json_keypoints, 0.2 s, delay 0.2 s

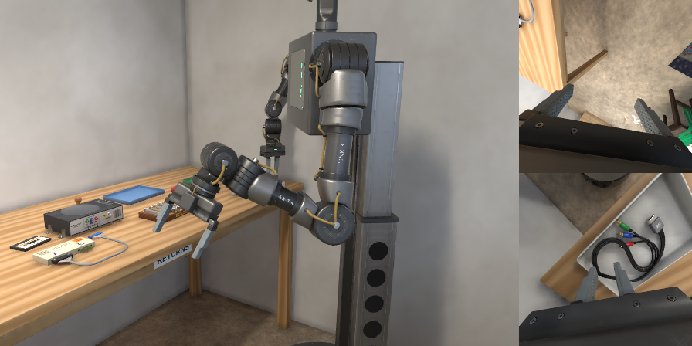R 122 -630 91, 0 0 -100, 91 41 0, 30. L 468 362 155, 47 13 -87, -77 54 -33, 110. Base. Camera 370 1280 520, -10 -97 -22, -100 10 1
{"right": {"points": [121.6, -630.0, 210.9, 98.7, -640.2, 90.9, 144.6, -619.9, 90.9]}, "left": {"points": [411.7, 346.3, 259.7, 417.5, 397.3, 133.2, 518.2, 327.4, 176.4]}, "base": [0.0, 0.0, 0.000]}

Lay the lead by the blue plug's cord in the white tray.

{"right": {"points": [135.8, -622.2, 273.0, 112.8, -632.1, 153.0, 158.7, -611.8, 153.0]}, "left": {"points": [411.9, 346.4, 259.6, 417.6, 397.3, 133.1, 518.3, 327.3, 176.3]}}
